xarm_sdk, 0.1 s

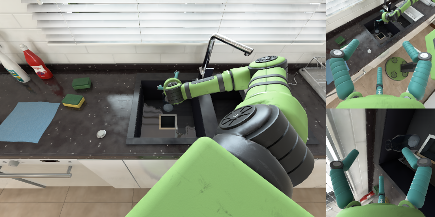R 468 -479 1023, 59 -58 -56, -76 -15 -64, 102. L 400 84 1383, 10 -84 -54, -85 -35 40, 102. Camera 103 -53 1547, 43 -43 -79, -71 -71 0
right.set_servo_cartesian([467.7, -479.4, 1023.0, -131.4, -31.9, -109.8])
right.set_gripper_position(850)
left.set_servo_cartesian([400.4, 84.0, 1382.9, 143.7, -47.9, -38.8])
left.set_gripper_position(850)

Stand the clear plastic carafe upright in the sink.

finish()
